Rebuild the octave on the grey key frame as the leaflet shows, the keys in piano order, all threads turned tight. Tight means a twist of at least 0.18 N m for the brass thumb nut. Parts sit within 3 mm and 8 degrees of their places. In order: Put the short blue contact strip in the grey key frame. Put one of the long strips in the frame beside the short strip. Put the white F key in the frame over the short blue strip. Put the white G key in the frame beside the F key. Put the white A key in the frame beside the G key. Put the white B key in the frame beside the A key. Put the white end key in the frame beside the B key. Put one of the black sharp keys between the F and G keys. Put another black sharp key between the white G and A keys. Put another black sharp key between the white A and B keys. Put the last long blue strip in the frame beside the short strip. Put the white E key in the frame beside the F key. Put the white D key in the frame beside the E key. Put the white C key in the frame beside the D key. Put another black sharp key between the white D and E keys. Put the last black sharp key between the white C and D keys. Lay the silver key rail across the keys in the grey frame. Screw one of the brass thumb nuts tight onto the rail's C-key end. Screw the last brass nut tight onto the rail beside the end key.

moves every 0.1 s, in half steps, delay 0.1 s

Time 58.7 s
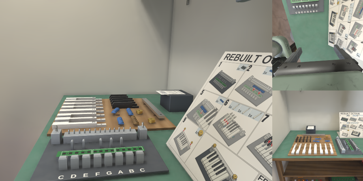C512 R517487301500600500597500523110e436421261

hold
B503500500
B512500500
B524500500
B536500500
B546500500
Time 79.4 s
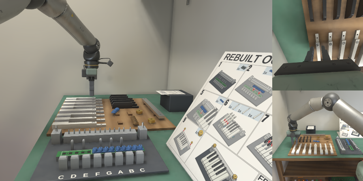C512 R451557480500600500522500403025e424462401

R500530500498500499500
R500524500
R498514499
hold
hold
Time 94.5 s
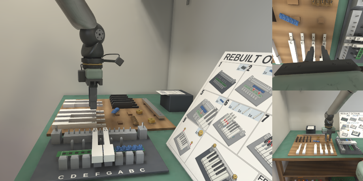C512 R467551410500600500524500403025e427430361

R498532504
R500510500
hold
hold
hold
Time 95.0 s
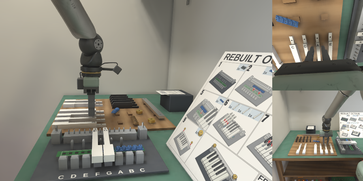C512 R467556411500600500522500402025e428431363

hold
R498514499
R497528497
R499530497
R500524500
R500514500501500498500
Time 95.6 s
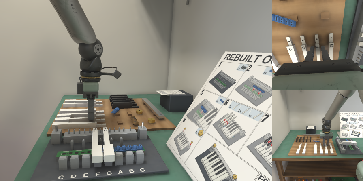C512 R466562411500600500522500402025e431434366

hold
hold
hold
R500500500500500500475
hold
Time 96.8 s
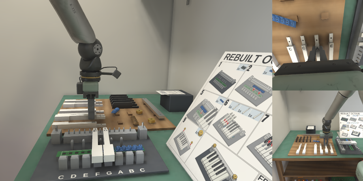C512 R467558411501600500522500403012e429433365

R536438446499458502500
R542464435499434502500
R542488435498416499500
R543500438498408499500
R541500437500406500500
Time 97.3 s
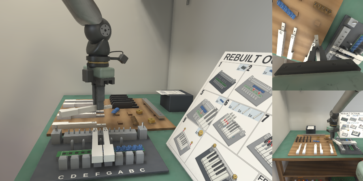C512 R478547394500600500578500437012e429426349

R542500435500408500500
R542500435498410499500
R546502432498414499500e525502461
R546506432500426500500
R531522452500456500500
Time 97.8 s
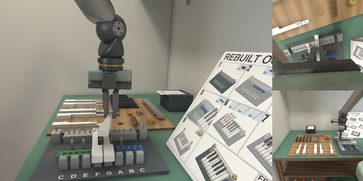C512 R490548375500600500599500514012e436427339

R513534479
R505526493
R502508496500500500500
R500500500
hold
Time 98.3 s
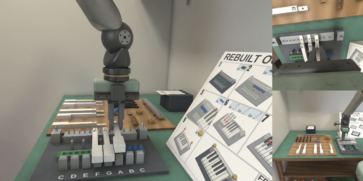C512 R492553372500600500598500520012e439428339

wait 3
R500502500
R498504499
R498508499
R500512500
R502516501
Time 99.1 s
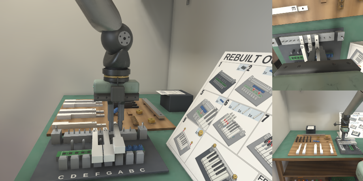C512 R492554372500600500598500520012e440429339

R500514500
R498516499502500501500
R500512500
R500506500
R500502500
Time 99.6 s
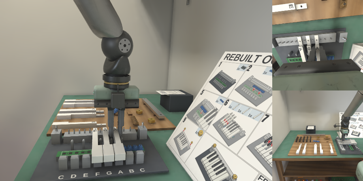C512 R492558372500600500598500521012e443430340

R500502500
hold
hold
R500502500500500500510
R500502500500500500505
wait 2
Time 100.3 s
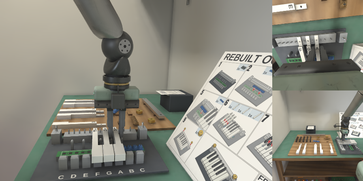C512 R492558372500600501598500521017e443430340

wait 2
R500478500
R498456506
R485454535500506500500
R473464571500514500508
R464480598500528500500
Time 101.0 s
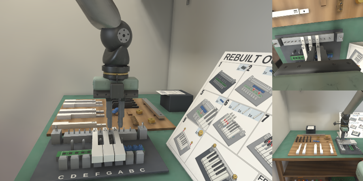C512 R490551375500600501598500519017e438428339

R458494606500544500500
R456500612500556500500
R456502612500562500500
R456500612500564500500
R456500612500566500500
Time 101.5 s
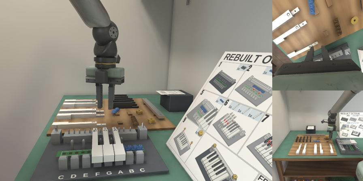C512 R478548408500600500595500470025e433431357

R456500612500566500500e491524563
R456500612502566501500
R456500612502566501500
R456500612500564500500
R456502612500562500500
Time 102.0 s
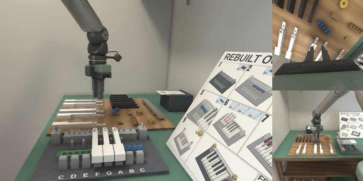C512 R465548439500600500559500419025e428439376

R457502610502558501500
R457508608503542499500
R461518599501526498500
R475536561500512500500
R491546522
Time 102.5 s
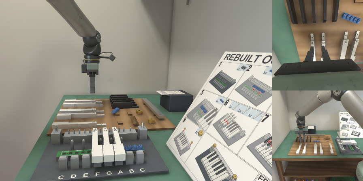C512 R455550466500600500523500403025e423450392

R501530503
hold
hold
hold
hold
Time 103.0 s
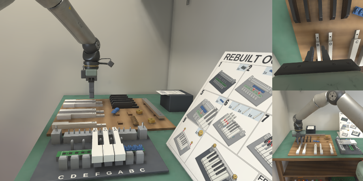C512 R454556469500600500522500402025e423454395

R500516500
R501530498
R501532498
R501524498
R500514500
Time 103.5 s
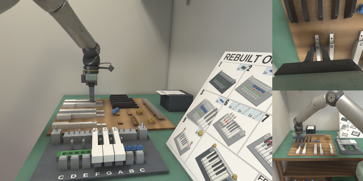C512 R454562468500600500522500402025e424456397

hold
hold
R498500499500500500475
hold
hold
hold
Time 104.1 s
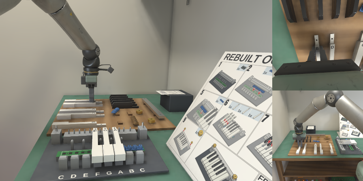C512 R453563468500600500522500402012e424457397

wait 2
R503468499
R505438493
R517428464500496500500
R531438431500488500500
R544460406500472500500e523442429
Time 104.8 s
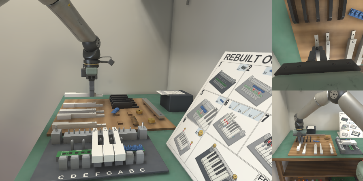C512 R456551463500600500525500403012e424447388

R550486395500454500500
R552500392497444501500
R550500391497438501500
R552500392500436500500
R552500392500436500500
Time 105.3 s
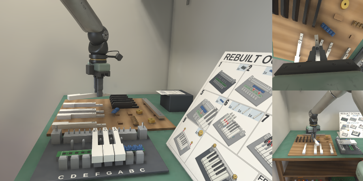C512 R470547434500600500568500426012e432435369

R552500390498434499500
R552500390498434499500
R552500392500436500500
R550500391500436500500
R552500392498438499500
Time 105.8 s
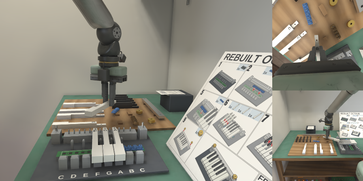C512 R485548403500600501598500480012e437430351

R552500392498442499500e518494440
R550502395500456500500
R544506406500474500500
R527522440498488499500
R513534475
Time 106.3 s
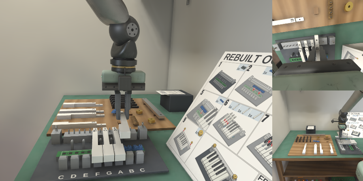C512 R497549375500600501598499520012e442429339

R505526493
R501508498500500500500
hold
hold
R499500502
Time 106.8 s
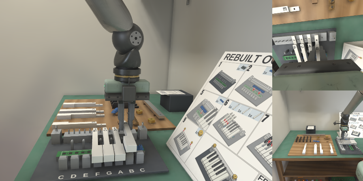C512 R498553373500600500598500521012e444431339

hold
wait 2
R500502500
R500504500
R500508500
R500514500
